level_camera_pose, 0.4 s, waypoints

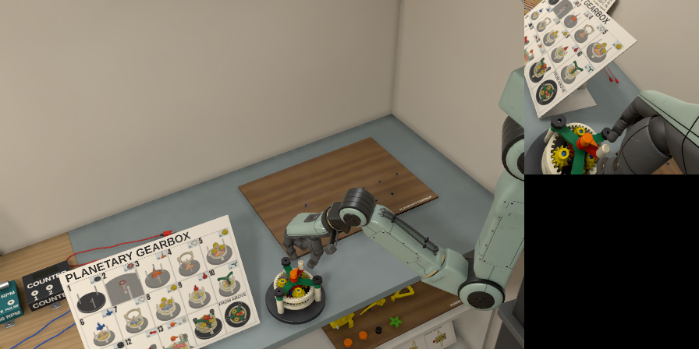R 18 1139 1030, -6 100 2, -83 -6 56, 15, tips 20 32 149, 20 81 150, 8 53 89, -13 49 80. Base. Camera 1271, -5 64 77, 100 8 0
R504785507494600502417494556015t500500500i500500500m500500500r500500500 B500500500

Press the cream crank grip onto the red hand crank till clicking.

R504780507494600502417494556016r500499500
